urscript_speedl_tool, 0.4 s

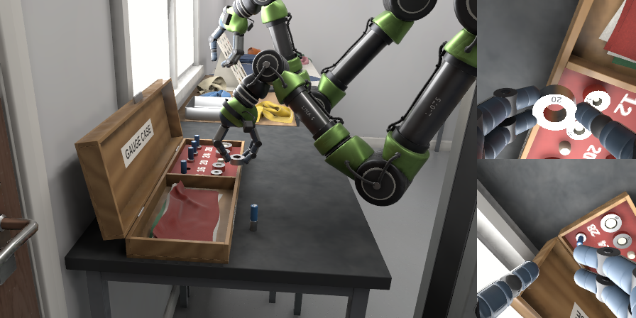R -47 183 1278, -31 95 1, 78 27 -57, 30, tips 0 -24 145, 12 23 146, -12 23 147. L 6 376 981, -1 99 13, -98 1 -20, 29, tips 0 24 145, 12 -22 146, -12 -23 147. Base. Camera 464, 1 36 93, 100 -3 0

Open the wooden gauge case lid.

speedl(in_tool([0.008, -0.001, 0.000, 0.00, 0.01, 0.01]), a=5) # right
rq_move(194) # right
set_thumb([0.000, 0.000, 0.000]) # right
set_index([0.000, 0.000, 0.000]) # right
set_middle([0.000, 0.000, 0.000]) # right
speedl(in_tool([-0.135, 0.033, 0.019, 0.02, -0.01, 0.16]), a=5) # left
rq_move(226) # left
set_thumb([0.000, 0.000, 0.000]) # left
set_index([0.000, 0.000, 0.000]) # left
set_middle([0.000, 0.000, 0.000]) # left
set_base([0.000, 0.000, 0.000])
